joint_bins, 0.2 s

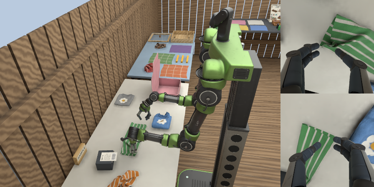R joints 0 -1 96 22 -53 143, 550 -191 83, 14 0 -99, -88 -47 -12, 32, tips 0 -25 145, 12 24 147, -12 24 147. L joints -4 8 85 36 -72 111, 554 130 67, 6 0 -100, 41 -91 2, 41, tips 0 29 146, 12 -29 146, -12 -28 147. Torso joints 736. Base. Camera 152 1161 1299, 24 -79 -56, -97 -24 -7

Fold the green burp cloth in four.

128 128 128 128 128 128 65 128 128 128 128 128 128 128 128 128 131 134 118 134 112 103 80 128 127 128 128 128 129 128 128 128 128 128 128 128
